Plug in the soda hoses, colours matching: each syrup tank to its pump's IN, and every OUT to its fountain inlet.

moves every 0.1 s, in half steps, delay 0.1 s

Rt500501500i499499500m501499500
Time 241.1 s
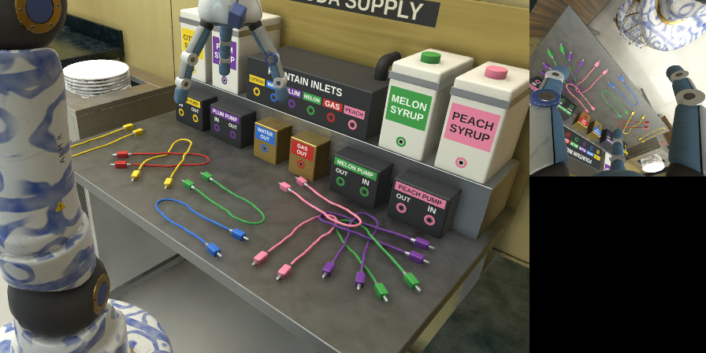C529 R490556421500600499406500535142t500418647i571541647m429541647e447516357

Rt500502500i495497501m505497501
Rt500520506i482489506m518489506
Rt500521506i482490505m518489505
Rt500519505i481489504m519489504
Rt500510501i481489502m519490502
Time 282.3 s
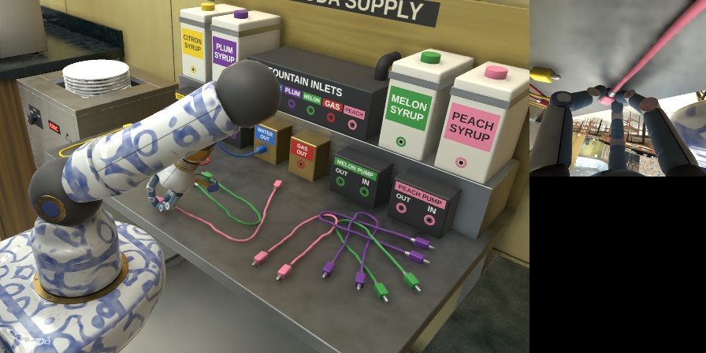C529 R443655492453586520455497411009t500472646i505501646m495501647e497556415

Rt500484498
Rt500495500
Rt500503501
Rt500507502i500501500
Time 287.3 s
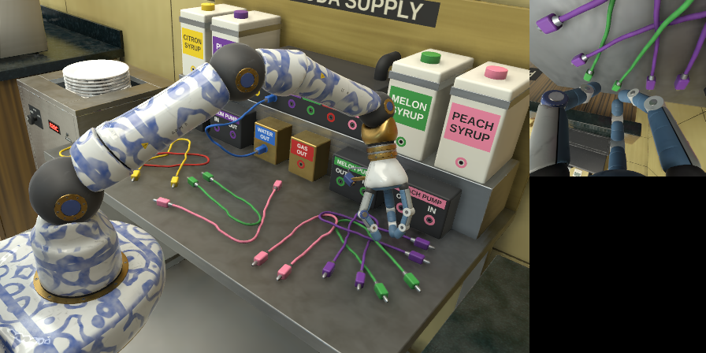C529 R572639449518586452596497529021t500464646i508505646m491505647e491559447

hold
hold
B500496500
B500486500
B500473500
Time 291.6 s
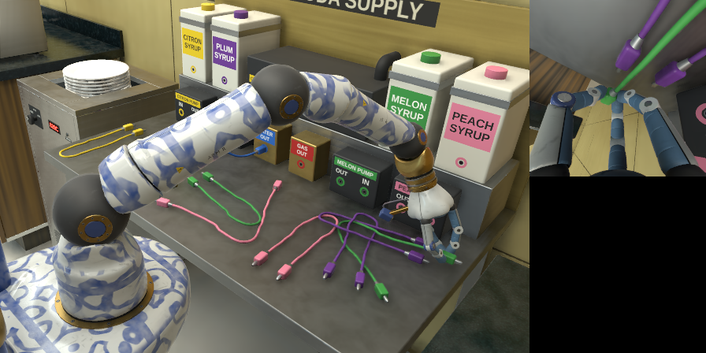C529 R602651449543587474555497583008t500474646i505502647m496502647e509563432

R511522508
hold
R500500500
hold
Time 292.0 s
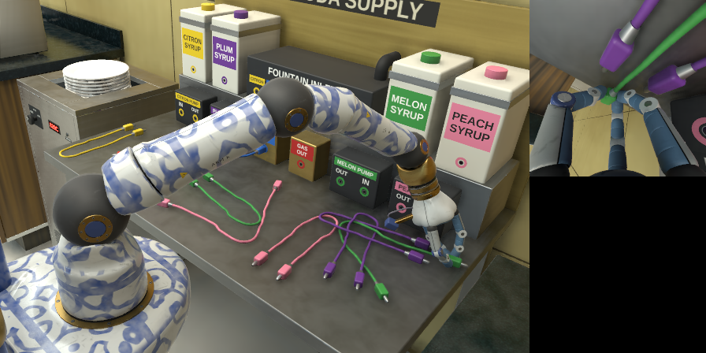C529 R606655452546586477549497587008t500474646i505502647m496502647e511567433

Rt500508496i480489484m520489484
Rt500484499i503503500m496503500
Rt500486499
Rt500486498
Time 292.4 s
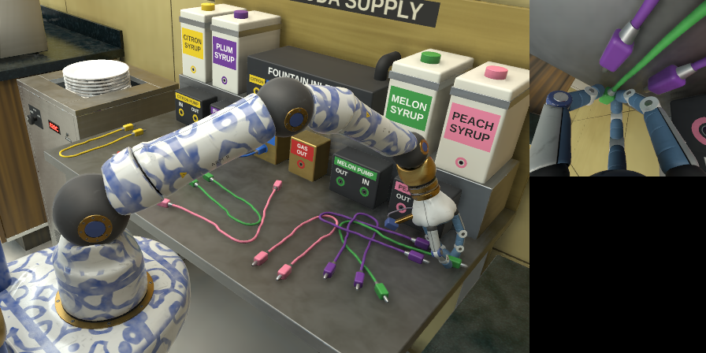C529 R606655452546586477549497587014t500467645i506501646m494501646e511567433

Rt500494500
Rt500502501i501501500
Rt500506502
hold
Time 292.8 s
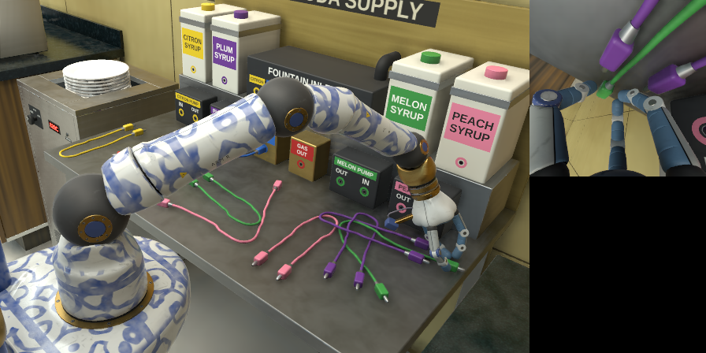C529 R606655452546586477549497587024t500460645i508505647m492505647e511567433

Rt500503501
hold
hold
hold
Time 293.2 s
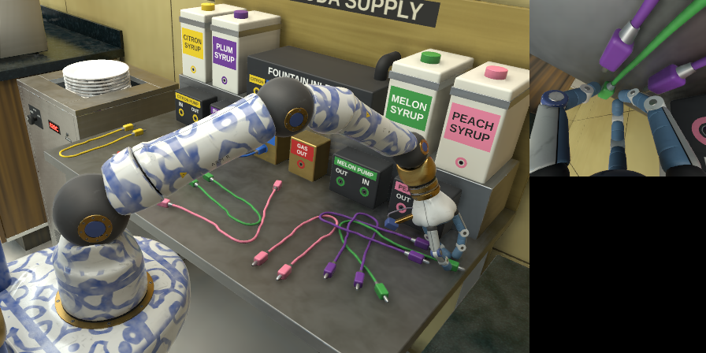C529 R606655452546586477549497587021t500464646i509505647m492505647e511567433

R490484503
R478468509500502500500
R455456517500510500500
R438456524500518500500
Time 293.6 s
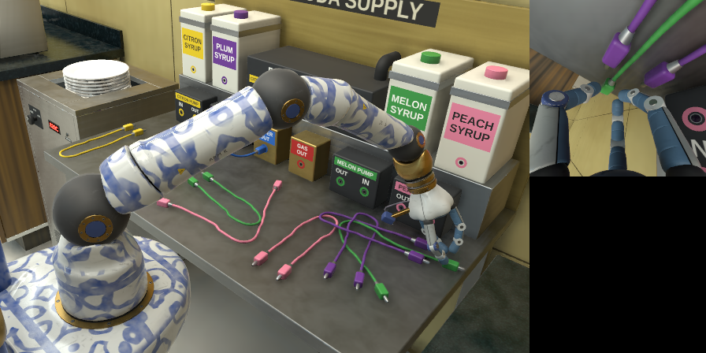C529 R602651453546586477551497586021t500464646i509505647m492505647e509564433

R429464525500518500500e462452514
R433476523499512502500
R452490517
R472500511
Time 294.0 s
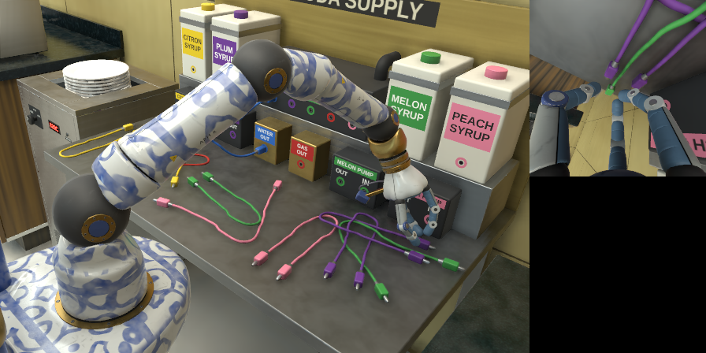C529 R588644458543586472559496580021t500464646i509505647m492505647e501554436

hold
R497500500
hold
hold
R504512495500498500500
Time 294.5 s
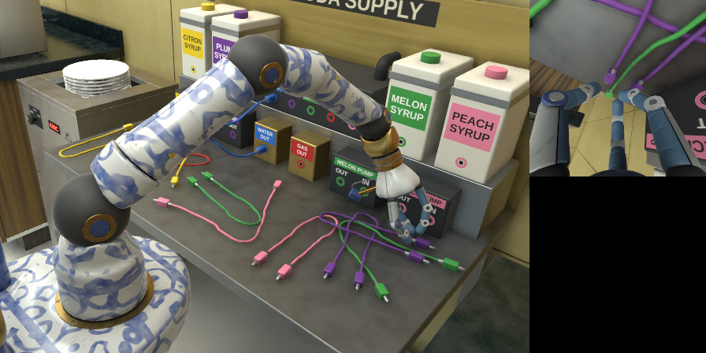C529 R586645458543586472560497580021t500464646i509505647m492505647e499552437

R507526488502496501500
R508540486502494501500
R506548489502494501500
R502538497
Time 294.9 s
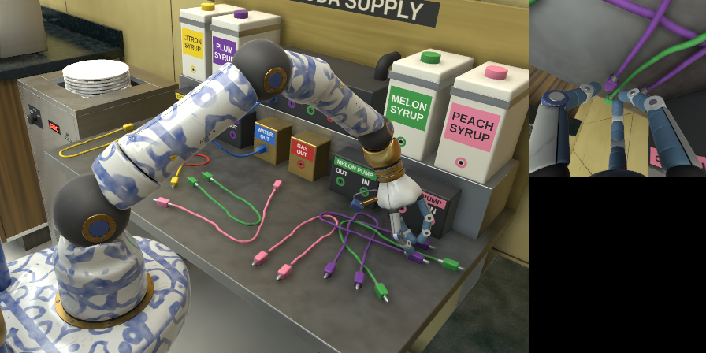C529 R587651456543586474557497582021t500464646i509505647m492505647e501554436

R501524498
R500510500
hold
hold
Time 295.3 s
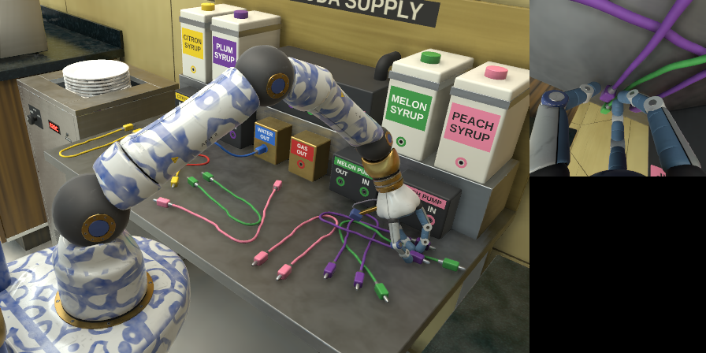C529 R587655456543587474556496583020t500464646i507504646m491505647e502556437

R498506499
R498508499
R498508499
hold
hold
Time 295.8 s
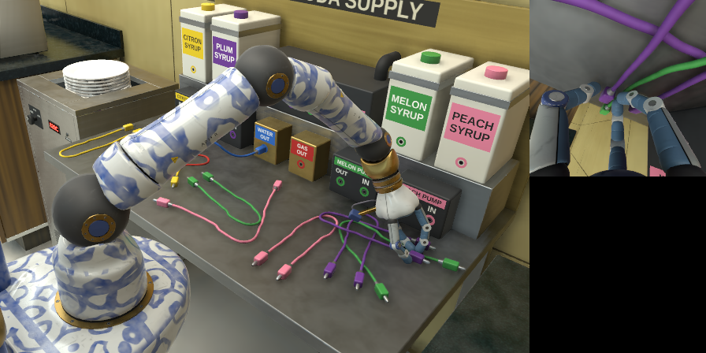C529 R587656456543587475556496583019t500464646i504504644m491505647e502556437

hold
R501502496t500505500i500498502m506497499
R502500494
Rt500505500m506497499
Rt500505500i498497501m507497499
Rt500505500m508497498
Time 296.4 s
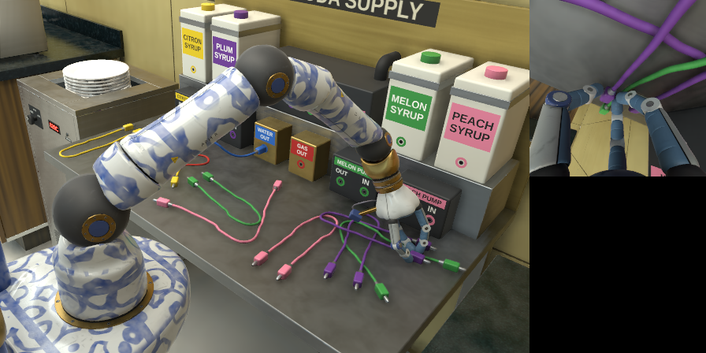C529 R587656456543587475556496583015t500469646i504503646m492504648e502556437

Rt500505500i497497500
R501504496t500506498i493495496m513494493
R501502496t500517493i480488484m527486481
R502496497t500527487i469482471m537480467
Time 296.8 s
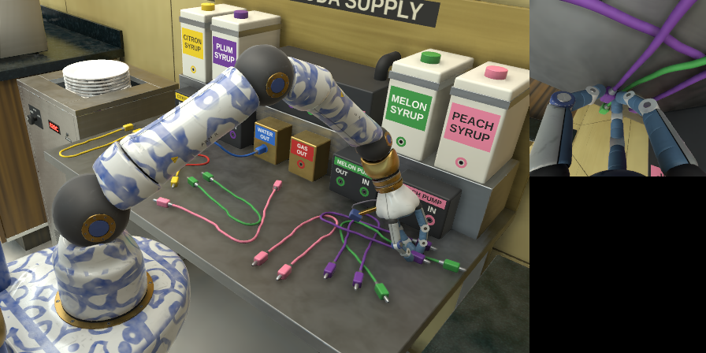C529 R587655456543587475556496583011t500472647i503503647m492503650e502556437

R501486498t500529485i467481467m540479462
R500476500m539480463
R498472499
R500480500
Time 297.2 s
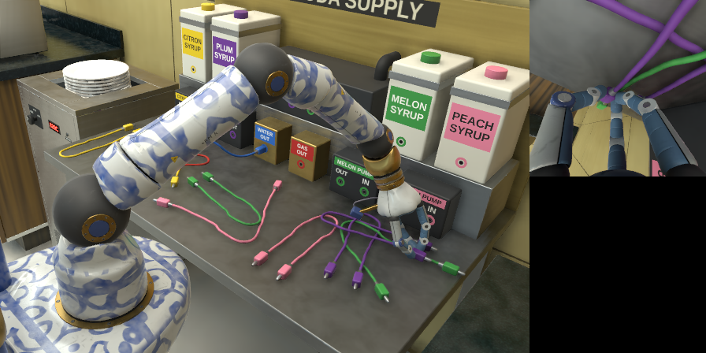C529 R587653456543587474556497583008t500474646i502502646m493502649e502555436

hold
hold
hold
R498496499
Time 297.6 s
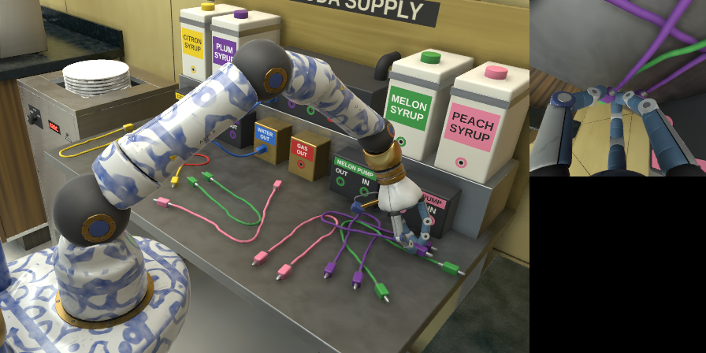C529 R587650456543587474556497583008t500474646i502502646m493502649e501553436

R497490498
R490478490
R479464482
R461442471
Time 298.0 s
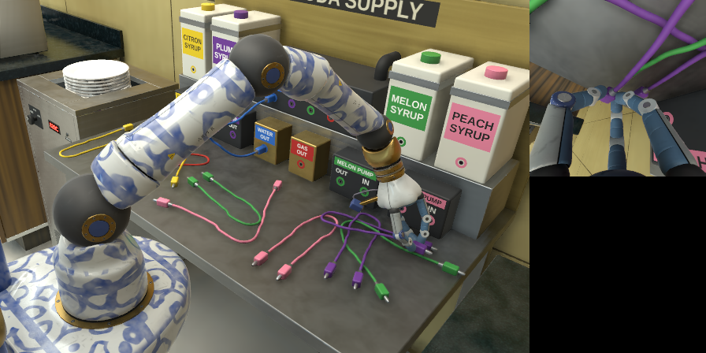C529 R586647454543587474556496583008t500474646i502502646m493502649e500551435

R443426465
R429416465
R415414470
R405416480499500502500
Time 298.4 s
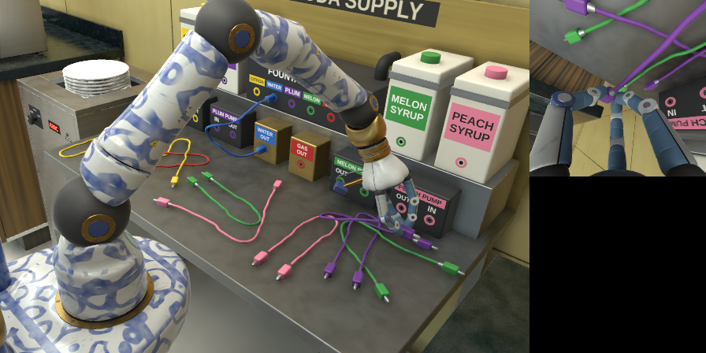C529 R573631447544586475556496583008t500474646i502502646m493502649e488537428

R399422492
R392432507
R387442521
R387452535499498502500
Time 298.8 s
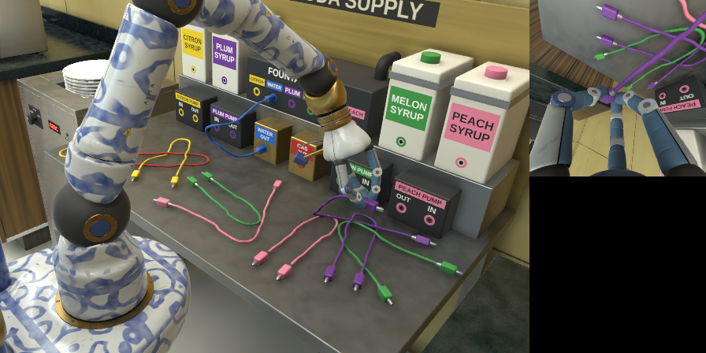C529 R551616447544586475556496583008t500474646i502502646m493502649e469523421

R387462545499494504500
R391472553498482509500
R394480559500470513500
R398486564502458514500
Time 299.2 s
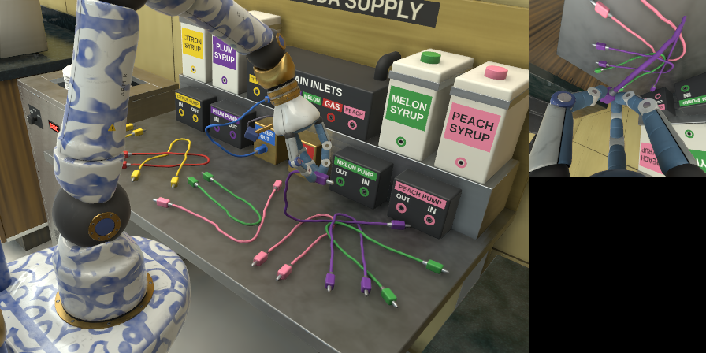C529 R528608457543588479548498588008t500474646i502502646m493502649e453518416

R402492565502452514500
R406496567502448511500
R410498568503444510500
R414502568505442506500
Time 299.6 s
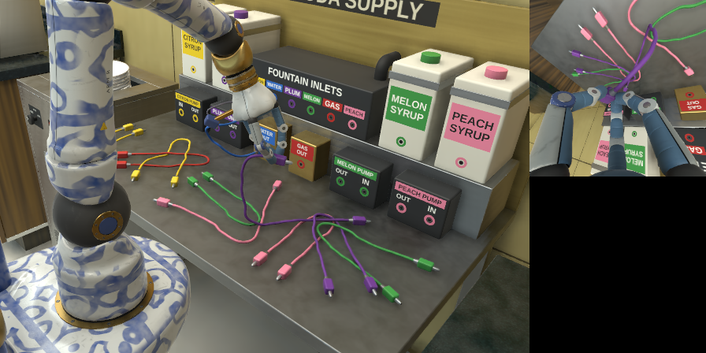C529 R507607471541591495514499599008t500474646i502502646m493502649e444516411

R417504568505440504500
R418506571504440501500
R419510572506442499500
R420512575506444495500
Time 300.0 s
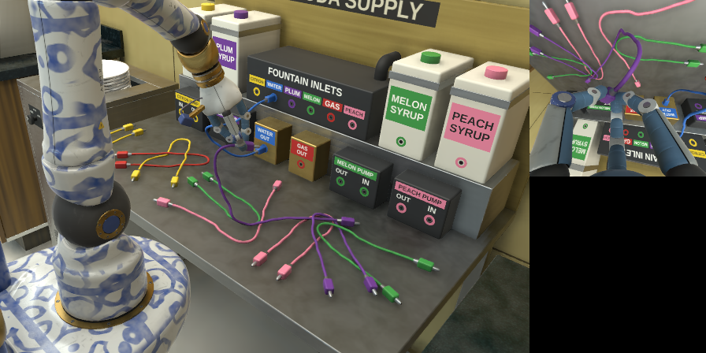C529 R490608486538591515472496596008t500474646i502502646m493502649e439516408

R420514578508446493500
R420518580506450492500
R422522584507454490500
R423528590506464492500
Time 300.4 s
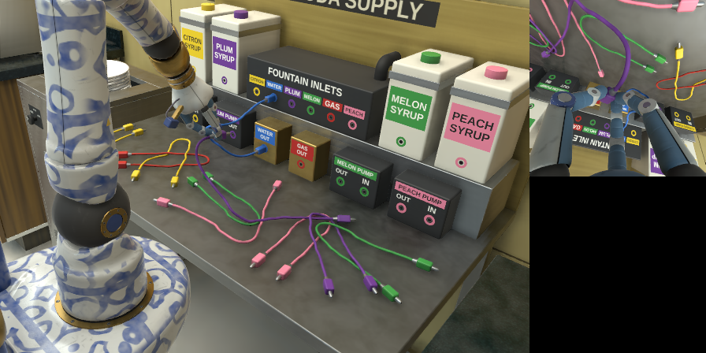C529 R473612503534588532437496578008t500474646i502502646m493502649e440516412

R427532595505474494500
R435540601504486498500
R444548603e534540612
R460560605e529552619
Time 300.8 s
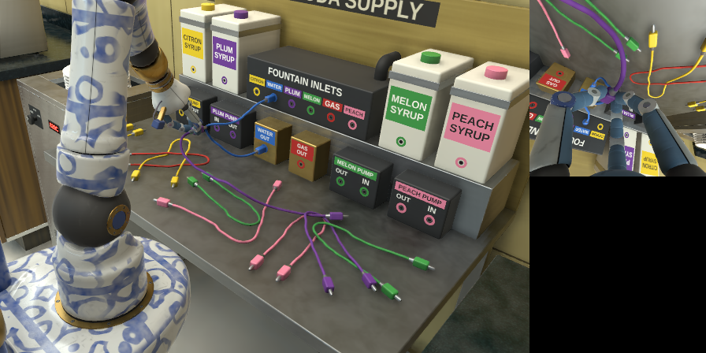C529 R458619524532586539425497567008t500474646i502502646m493502649e447520428

R480568605e521564615
R501576600
R521582595
R539582591
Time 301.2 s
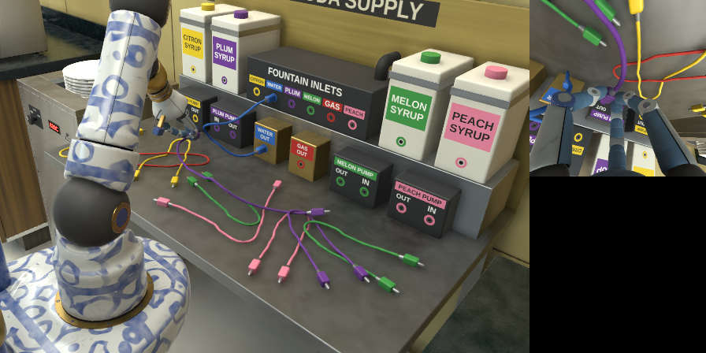C529 R454634545532586539425497566008t500474646i502502646m493502649e452533452

R552576588
R557556577
R555536563
R542518544
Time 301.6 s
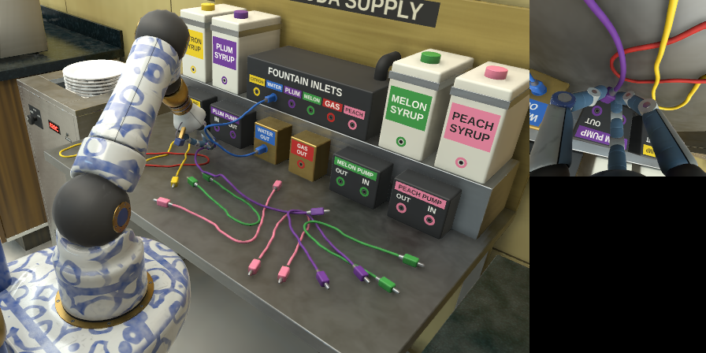C529 R464649563531586539425497566008t500474646i502502646m493502649e456550469

R529508529
R515502514
hold
hold
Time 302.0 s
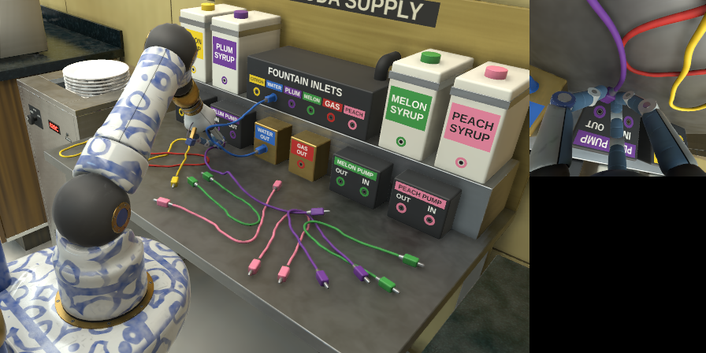C529 R469650568532586540425497566008t500474646i502502646m493502649e459557472

hold
hold
R505486514502498497500
R509476524504494498500
R511484523
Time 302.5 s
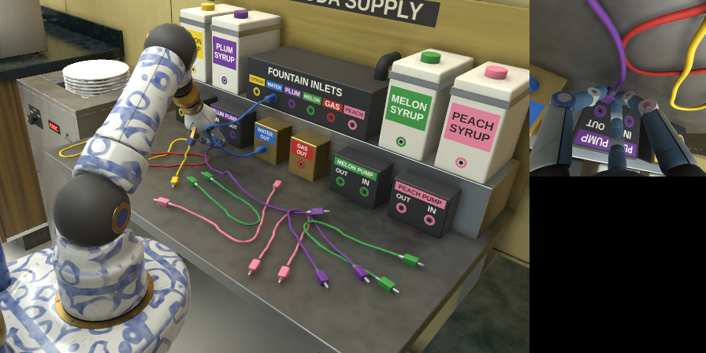C529 R470649569532585541425497566008t500474646i502502646m493502649e459557472

R514494518
R514498515501500498500
R512498514
R512498511
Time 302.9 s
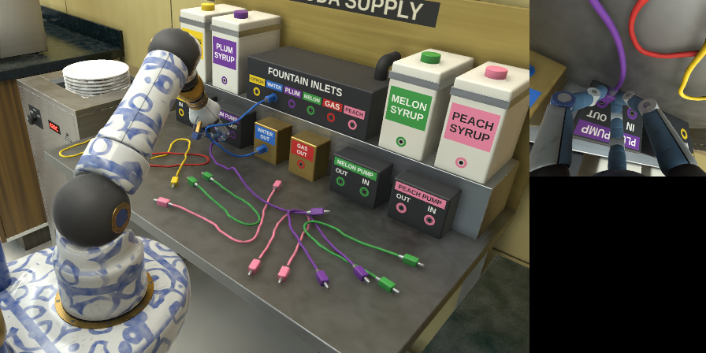C529 R472647574531585543423496564008t500474646i502502646m493502649e460559474

R513500512
R513500512
R515500514
R520500517
